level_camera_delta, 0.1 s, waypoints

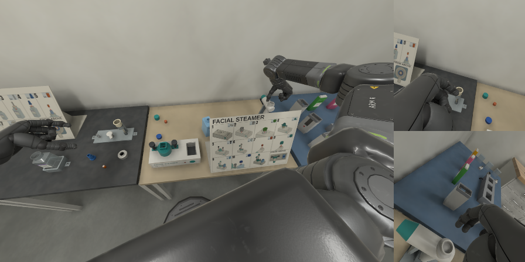R 438 494 573, 0 100 0, 99 0 11, 62, tips 15 8 124, 24 85 126, 6 85 125, -10 40 66, -21 39 60. L -379 321 214, 56 70 43, 61 0 -79, 54, tips 16 0 125, 15 -93 126, 6 -44 74, -10 -40 66, -22 -39 59. Base. Head -23 54. Camera 691, 0 81 58, 100 0 0

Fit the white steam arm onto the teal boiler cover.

R502504501500500500499t500500500i500499500m500500500r500500499l500500500 L499500499500500500501t500500500i500500500m500500500r500500499l500500500 B500500500 E500496
